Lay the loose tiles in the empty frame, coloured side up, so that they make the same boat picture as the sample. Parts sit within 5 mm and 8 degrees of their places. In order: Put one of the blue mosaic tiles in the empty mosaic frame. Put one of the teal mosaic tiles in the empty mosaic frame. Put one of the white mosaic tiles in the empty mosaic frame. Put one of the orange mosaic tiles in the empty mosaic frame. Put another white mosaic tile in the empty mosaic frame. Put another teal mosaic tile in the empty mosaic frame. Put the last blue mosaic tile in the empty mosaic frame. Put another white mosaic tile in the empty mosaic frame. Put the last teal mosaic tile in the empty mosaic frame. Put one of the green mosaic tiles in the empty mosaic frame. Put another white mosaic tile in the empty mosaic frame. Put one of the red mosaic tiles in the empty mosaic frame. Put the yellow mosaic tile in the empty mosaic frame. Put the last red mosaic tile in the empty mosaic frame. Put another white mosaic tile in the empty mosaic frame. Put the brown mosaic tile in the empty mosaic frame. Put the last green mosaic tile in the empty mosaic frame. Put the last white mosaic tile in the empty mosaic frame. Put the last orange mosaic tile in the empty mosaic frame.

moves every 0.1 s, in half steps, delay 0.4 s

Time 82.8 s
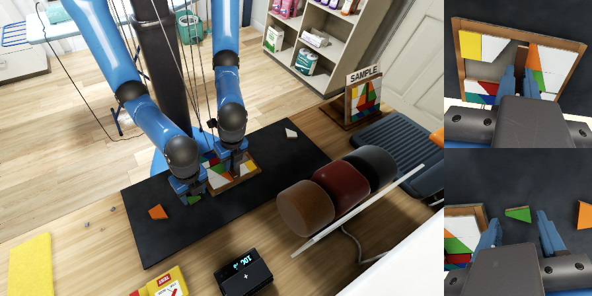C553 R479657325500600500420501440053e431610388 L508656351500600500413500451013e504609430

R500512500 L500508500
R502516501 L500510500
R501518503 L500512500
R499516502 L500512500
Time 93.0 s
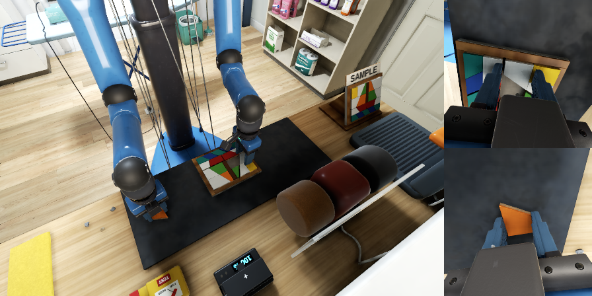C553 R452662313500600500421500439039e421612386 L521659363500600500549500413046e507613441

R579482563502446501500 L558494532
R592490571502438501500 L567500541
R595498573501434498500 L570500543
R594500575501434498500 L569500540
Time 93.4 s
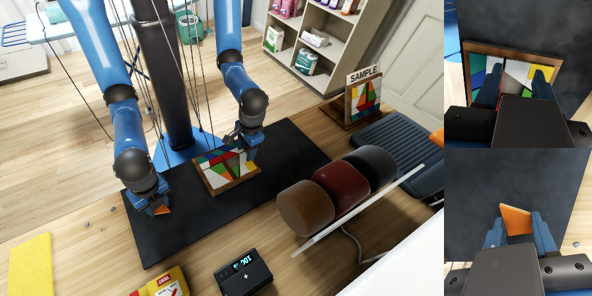C553 R457655317500600499429499430039e423612388 L524654365500600500549500413046e509614442

R594500575501434498500 L568502539
R597502575501432498500 L566502538
R595504573501434498500 L561502535498500499500
R592504571500436500500 L546500528
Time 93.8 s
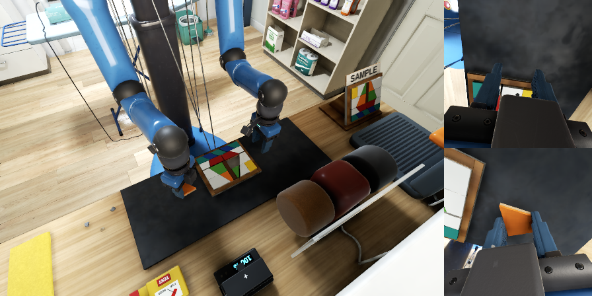C553 R478654333499600500470499405039e429613394 L539654374500600500549500413046e512615447

R585506567500442500500 L530500520
R566506549501456498500 L515500510
R542504532501472498500
R519502515501486498500
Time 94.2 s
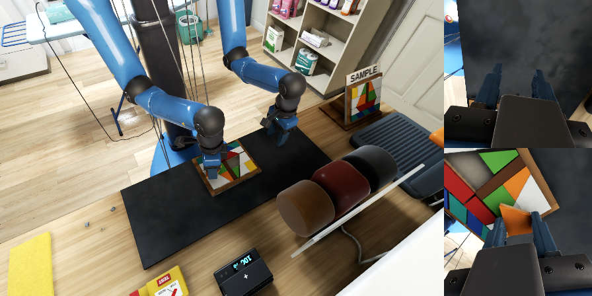C553 R499654349499600500521500402039e438611397 L553654382500600499549500413046e515615449

hold
hold
hold
R500502500
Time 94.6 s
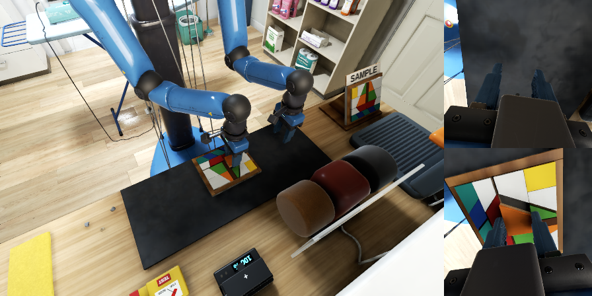C553 R512656359500600500549500413039e443609398 L556654384500600499549500413046e515615450

R500506500
R500510500
R500514500
R500514500
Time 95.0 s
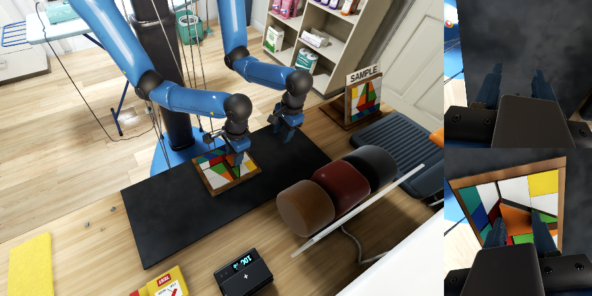C553 R512656359500600500549500413039e443609398 L556654384500600500549500413046e515615450

R500510500
R501506498
R502502497500500500514
R502500497500500500507
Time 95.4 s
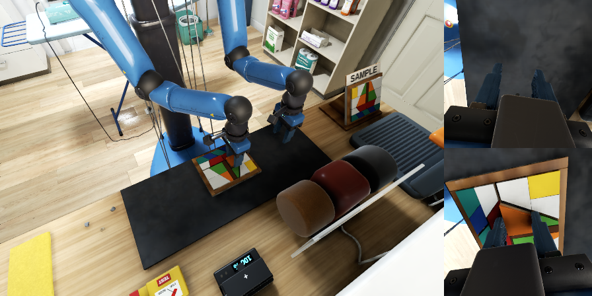C553 R512659359500600500549500413039e443609398 L556654384500600500549500413046e515615450

hold
hold
hold
hold
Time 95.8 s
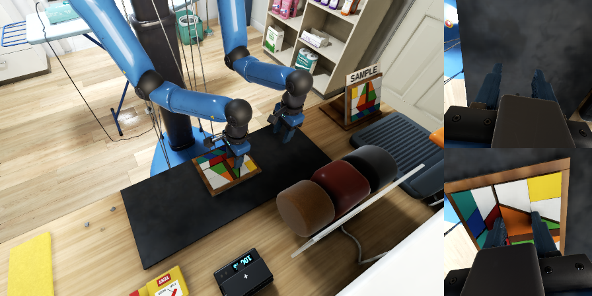C553 R512660358500600500549500413039e443609398 L556654384500600499549500413046e515615450

hold
hold
R499486502
R496474500500500500514
R485472490
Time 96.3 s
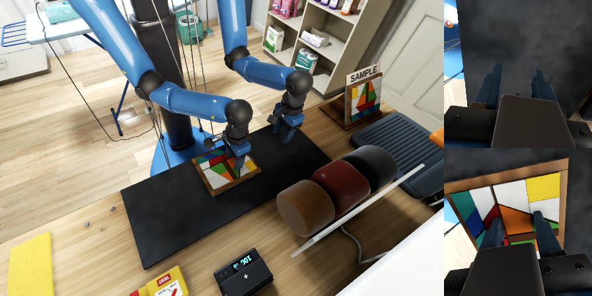C553 R512660358500600500549500413046e443609398 L556654384500600500549500413046e515615450

R469474482
R444482469
R424490456
R413496451
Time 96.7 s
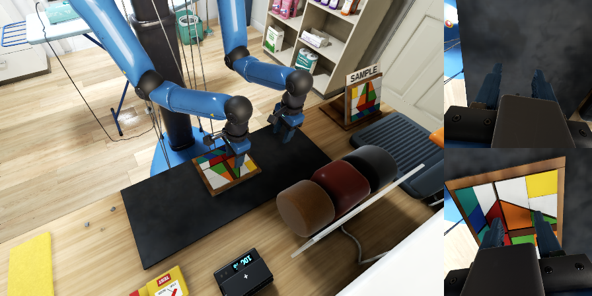C553 R510655357500600500549500413056e443609397 L556654384500600499549500413046e515615450

R408500448
R408500448
R409500446
R410500447
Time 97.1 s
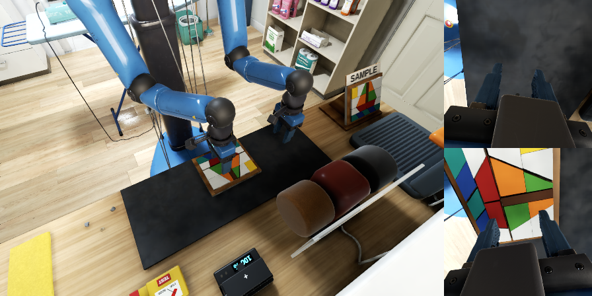C553 R495653349500600500549500413060e434612397 L556654384500600499549500413046e515615450

R416500453
R437500464
R460500477
R482500488
